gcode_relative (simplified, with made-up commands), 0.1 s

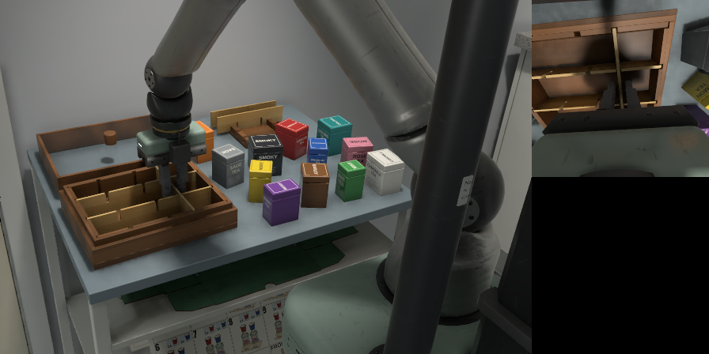R 467 231 46, 0 -1 -100, 4 -100 1, 18. Base. Camera -416 553 620, 75 -44 -50, -48 -88 4

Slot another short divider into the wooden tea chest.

G91 G1 X0.0 Y0.0 Z5.0
